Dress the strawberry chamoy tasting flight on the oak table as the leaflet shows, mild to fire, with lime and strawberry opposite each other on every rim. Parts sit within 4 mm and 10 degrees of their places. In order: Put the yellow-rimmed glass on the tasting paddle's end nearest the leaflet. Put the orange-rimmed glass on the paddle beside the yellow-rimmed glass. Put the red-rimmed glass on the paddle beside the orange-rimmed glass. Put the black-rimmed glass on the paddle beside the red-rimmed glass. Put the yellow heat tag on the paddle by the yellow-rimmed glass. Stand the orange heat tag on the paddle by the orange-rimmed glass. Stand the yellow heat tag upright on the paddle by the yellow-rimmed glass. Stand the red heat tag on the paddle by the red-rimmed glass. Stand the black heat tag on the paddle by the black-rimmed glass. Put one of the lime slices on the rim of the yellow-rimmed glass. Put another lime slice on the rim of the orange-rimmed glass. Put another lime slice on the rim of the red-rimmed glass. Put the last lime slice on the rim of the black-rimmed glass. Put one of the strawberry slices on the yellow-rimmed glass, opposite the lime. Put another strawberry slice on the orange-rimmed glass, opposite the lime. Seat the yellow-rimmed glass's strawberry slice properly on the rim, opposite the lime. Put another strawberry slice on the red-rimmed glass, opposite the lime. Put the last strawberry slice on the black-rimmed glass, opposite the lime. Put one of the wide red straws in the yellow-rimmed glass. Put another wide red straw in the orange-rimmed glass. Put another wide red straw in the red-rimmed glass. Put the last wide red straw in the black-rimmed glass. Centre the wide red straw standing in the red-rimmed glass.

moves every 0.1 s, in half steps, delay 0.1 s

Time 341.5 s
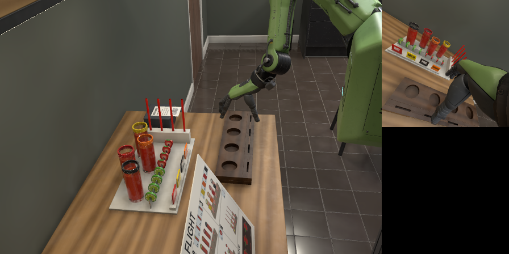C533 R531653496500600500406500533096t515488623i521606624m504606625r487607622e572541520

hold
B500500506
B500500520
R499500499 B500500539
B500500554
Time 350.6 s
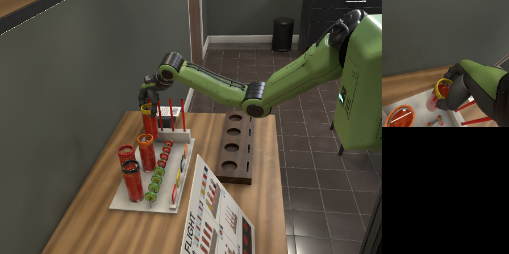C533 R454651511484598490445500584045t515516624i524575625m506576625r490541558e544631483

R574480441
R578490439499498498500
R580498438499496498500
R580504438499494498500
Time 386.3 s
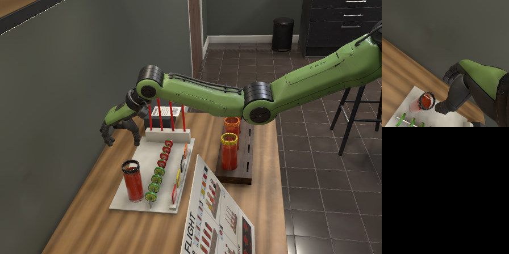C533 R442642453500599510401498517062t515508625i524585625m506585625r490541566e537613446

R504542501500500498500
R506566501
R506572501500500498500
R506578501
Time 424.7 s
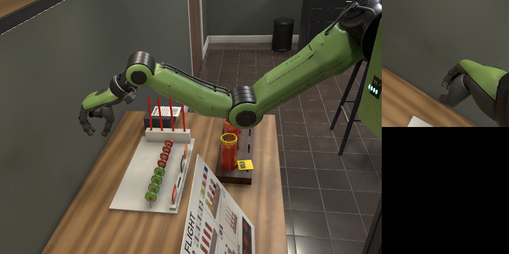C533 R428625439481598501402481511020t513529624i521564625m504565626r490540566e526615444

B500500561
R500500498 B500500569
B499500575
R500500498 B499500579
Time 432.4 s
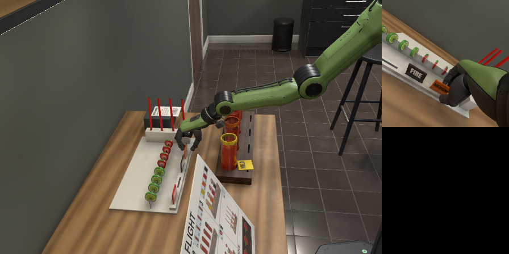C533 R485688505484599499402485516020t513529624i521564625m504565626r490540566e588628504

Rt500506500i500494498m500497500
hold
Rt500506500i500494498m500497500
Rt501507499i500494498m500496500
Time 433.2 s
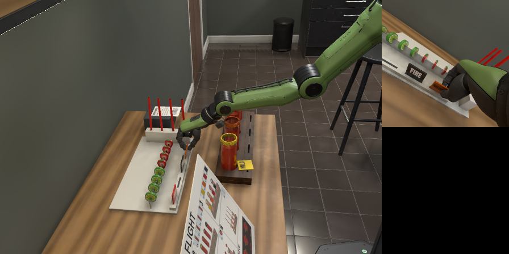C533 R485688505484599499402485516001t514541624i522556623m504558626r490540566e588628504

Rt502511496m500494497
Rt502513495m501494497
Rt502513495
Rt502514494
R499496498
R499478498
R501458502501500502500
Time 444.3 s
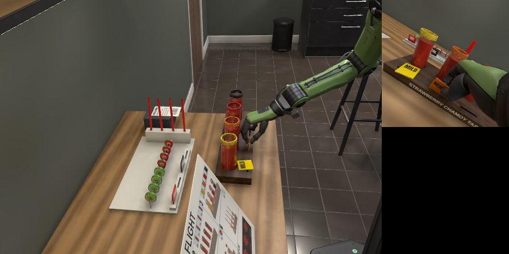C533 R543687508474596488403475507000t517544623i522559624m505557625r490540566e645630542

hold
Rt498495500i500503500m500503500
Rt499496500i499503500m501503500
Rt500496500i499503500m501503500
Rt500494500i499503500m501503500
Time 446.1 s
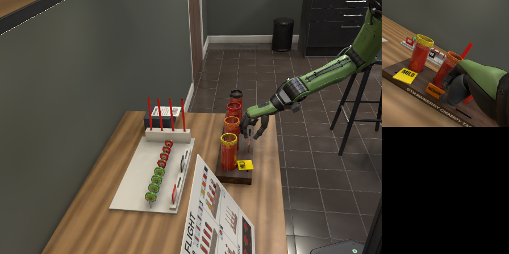C533 R544681509475596487403477511021t513529624i521564626m504565625r490540566e645627545

R516500521487530486500
R517504523487532486500
R519504525487534486500
R519504525490536488500
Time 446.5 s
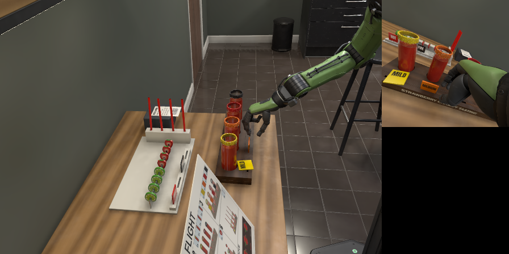C533 R548681514482597483408489536021t513529624i521564626m504565625r490540566e644624549

R517504527490536490500
R517504527490536492500
R517504527490536492500
R517502527493536493500
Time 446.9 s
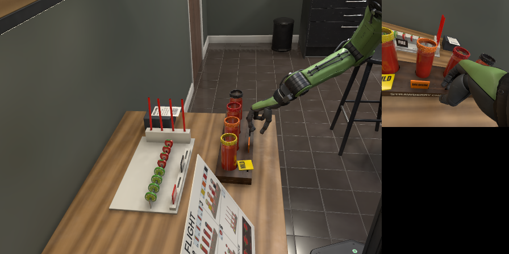C533 R551682519484597480418498557021t513529624i521564626m504565625r490540566e644623551

R515502528493536493500
R515502528493538495500
R518502529493538495500
R518500529495538497500
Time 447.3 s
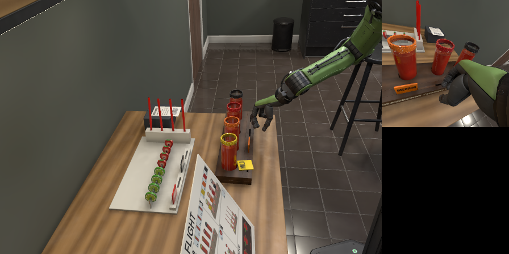C533 R555682525482596479436505576021t513529624i521564626m504565625r490540566e644622552

R518500529495538497500
R520500529498538498500
R520500529498538498500
R522500528498538500500
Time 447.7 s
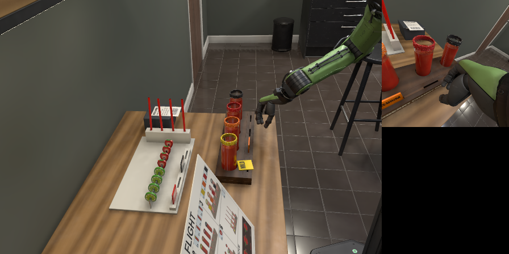C533 R559682532477596482462508592021t513529624i521564626m504565625r490540566e644621553

R522498528498540500500
R524498528500540502500
R521496526500538502500
R523496526503538504500
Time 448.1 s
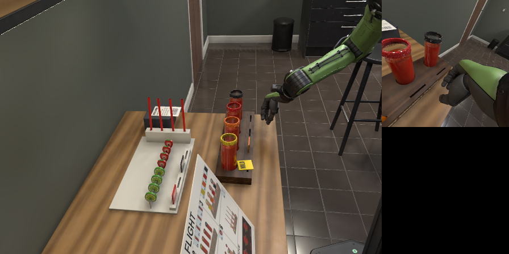C533 R563682537472595487486509599021t513529624i521564626m504565625r490540566e644620553

R523496526503538504500
R525498526503538504500
R527498525503538506500
R527496523505538505500
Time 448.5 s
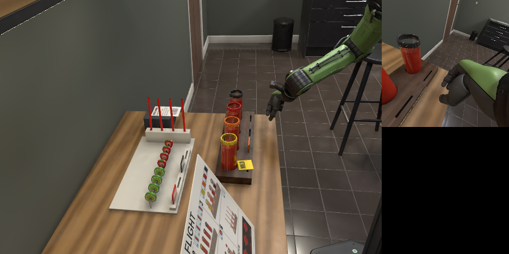C533 R568681543467594497512507599021t513529624i521564626m504565625r490540566e644620553

R527496523505538505500
R527496521505538505500
R527498521507538507500
R526496519507536507500
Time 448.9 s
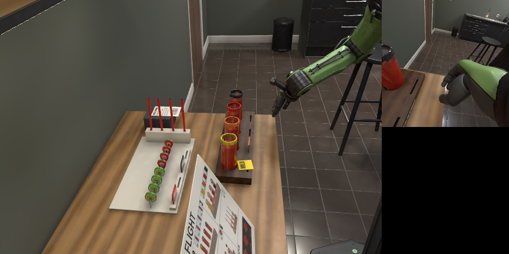C533 R573681548464593510538505592021t513529624i521564626m504565625r490540566e644621552

R526496517507534507500
R521496514507528505500
R516498511505520503500
R509498506502512502500
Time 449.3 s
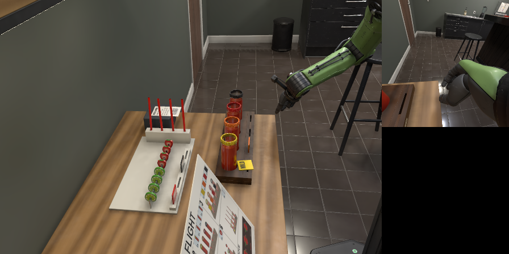C533 R578680552464590523559503581021t513529624i521564626m504565625r490540566e645622551

R505498503502504502500
hold
hold
Ri500501500
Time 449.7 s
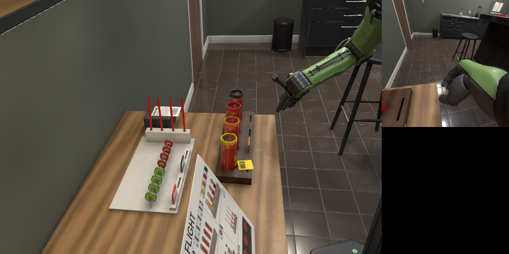C533 R579680553464590524560503580021t513529624i521564626m504565625r490540566e645622551

Rt499496501i499506501m500496498
R500500498500500500500t500483502i498519502m500484486
Rt501470501i496529501m501477466
Rt502466498i495533497m502483460
R500500500t502475497i496523496m501495469
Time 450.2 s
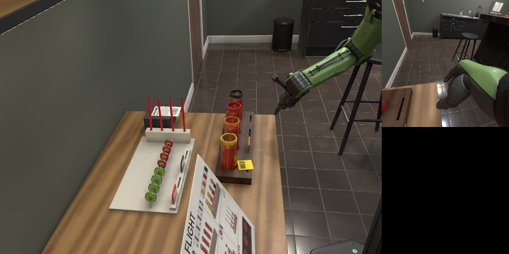C533 R579680552464590524560503580051t514502626i518594627m506542593r490540566e645622551

Rt501485497m501500484
hold
Rm500500495
Rt500504501i499496501
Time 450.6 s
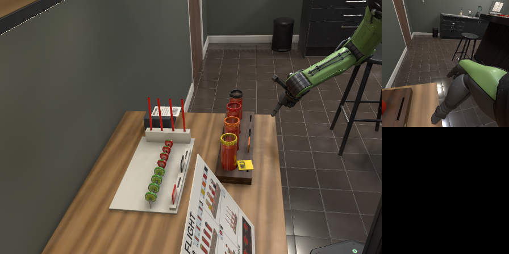C533 R579680552464590524560503580070t515488623i515603624m506543577r490540566e645622551

R500498500t500512501i499488501
Rt500515501i500488501
Rt500513498i500492499
Rt500510492i500492490
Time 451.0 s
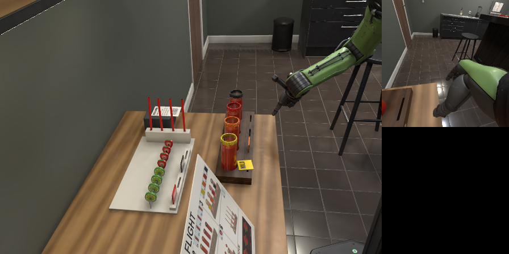C533 R579680553464590524560503580051t515501624i515591626m506543574r490540566e645622551

Rt500511485i500490485
Rt501509492i500494495
Rt500506498i501496500m500500498r500500499
Rt500501497i501499497m500501500r500500501
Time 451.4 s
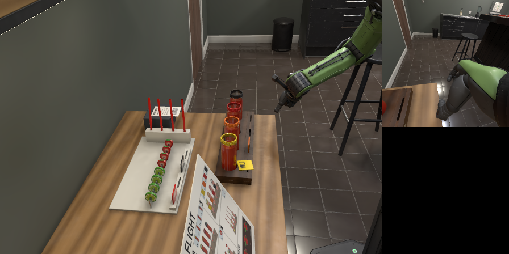C533 R579680553464590524560503580034t516514613i515582616m506543574r490540566e645622551

Rt500503495i501497496m500500499r501500500 B500500503
Rt500499495i500500493m500500501 B500500511
R500498498t500501500i499500500 B500500523
Rt500498499i500501497 B500500537
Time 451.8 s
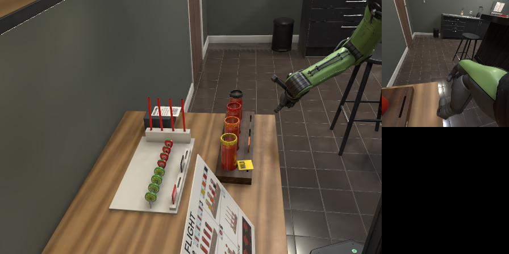C533 R577680551463590524559503581030t516516609i516579611m506543574r490540566e644622551

Rt500501500i500499500 B500500549
R498500498t500504499i501495498m500500497r499500498 B500500560
R498500498t500499500i500501499m501500500r499500500 B500500568
Rm500500501r500500501 B500500574
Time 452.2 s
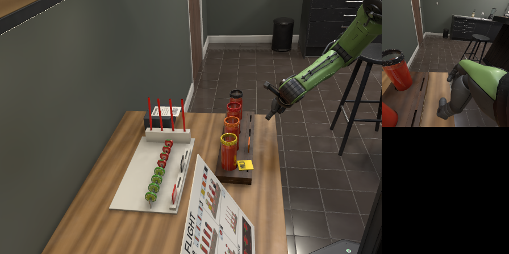C533 R564679538460590518546503589028t516517609i516576610m506543573r490540565e631622548

B500500578
B500500581
B501500581
B501500578
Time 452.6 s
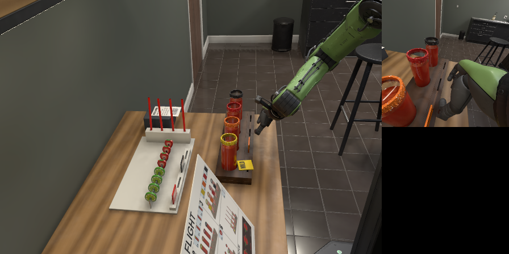C533 R546679511457590507523503597032t516514609i516580609m506543575r490540566e607622536

B500500573
B500500566
B500500557
B501500547
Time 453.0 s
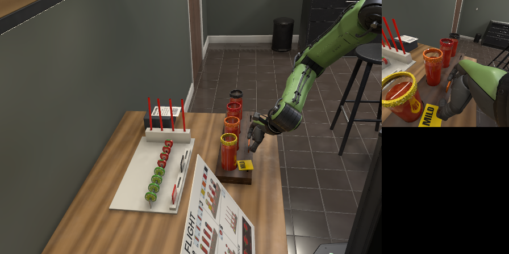C533 R537679488456590499503503600032t516514609i516580609m506543575r490540566e592622525

B500500535
B500500522
hold
R503500504
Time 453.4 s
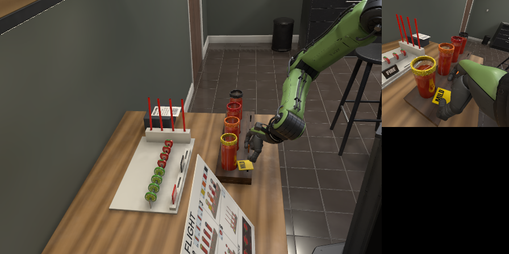C533 R535679479456590496496503600032t516514609i516580609m506543575r490540566e587622520

hold
hold
hold
E497500
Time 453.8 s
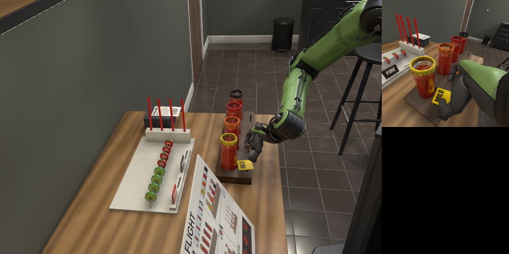C533 R536679479456590496496503600032t516514609i516580609m506543575r490540566e587622520

E479502
E449505
E418509
E401511
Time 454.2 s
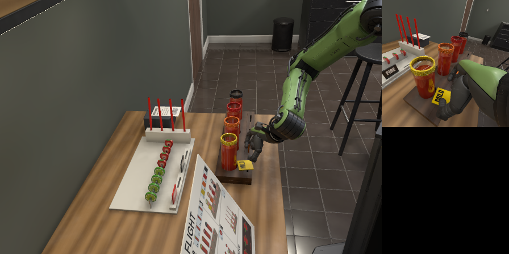C533 R536679479456590496496503600032t516514609i516580609m506543575r490540566e587622520

E405510
E431507
hold
hold
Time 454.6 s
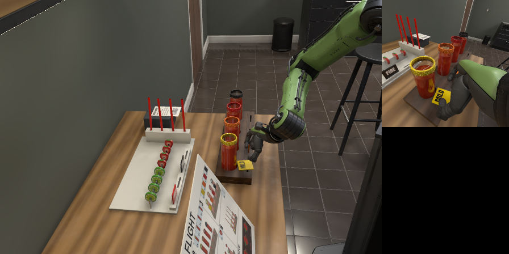C533 R536679479456590496496503600032t516514609i516580609m506543575r490540566e587622520

hold
hold
hold
hold
R494516502502502496500
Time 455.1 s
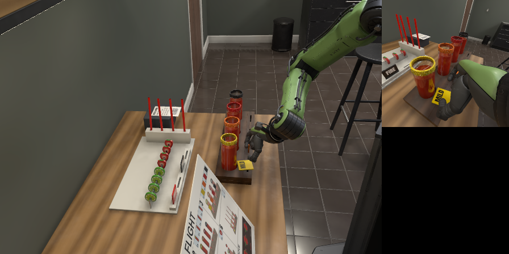C533 R536679479456590496496503600032t516514609i516580609m506543575r490540566e587622520

R488534504504502492500
R486548504504502488500
R490554502504502488500
R494550502502502488500
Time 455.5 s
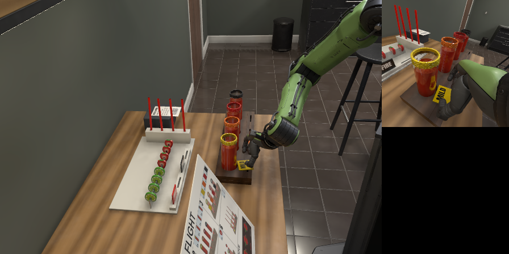C533 R534687480462592499498500600032t516514609i516580609m506543575r490540566e588625517

R500538500500502492500
R502520500500500496500
hold
Rt499499500
